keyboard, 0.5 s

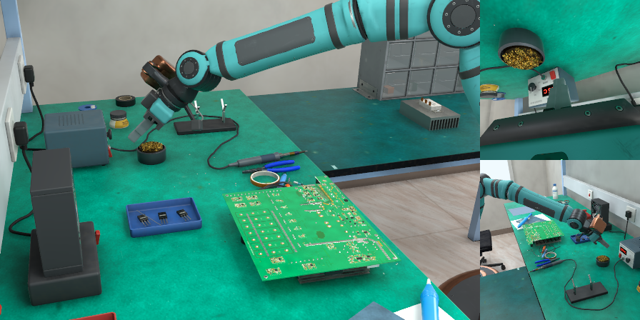R -242 499 1200, -70 72 2, -3 -1 -100, 0. Camera 582, 1 42 91, 100 -1 0

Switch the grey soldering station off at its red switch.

> a10 f2 w24 q2
